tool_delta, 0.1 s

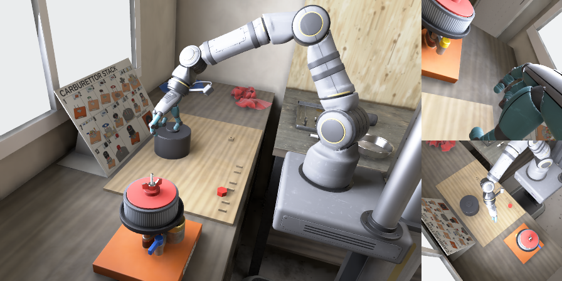R -88 415 757, 4 100 -5, -74 -1 -68, 37, tips 13 5 95, 13 73 96, 5 37 62. Base. Camera 1430, 4 49 87, 100 -9 0

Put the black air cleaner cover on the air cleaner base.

R446451517500497513501t500500500i500500500m500500500 B500500500
